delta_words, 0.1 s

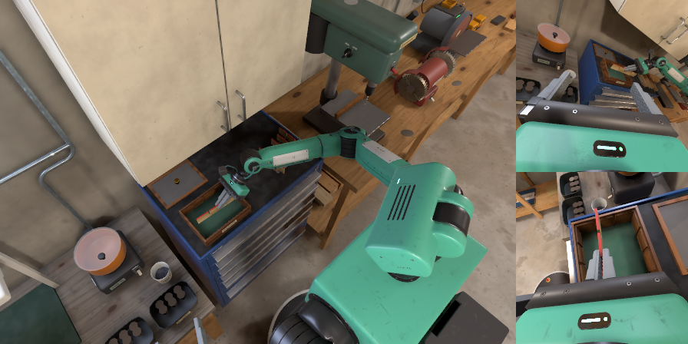R -149 1039 561, -58 68 -46, -61 1 79, 4. L -205 887 106, -33 27 90, 83 -37 42, 110. Base. Camera 1134, -1 83 56, 100 1 0

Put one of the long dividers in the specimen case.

R left 8 up 1 near 11 ccw 3 close 4 L right 0 tipaway 0 B500500500
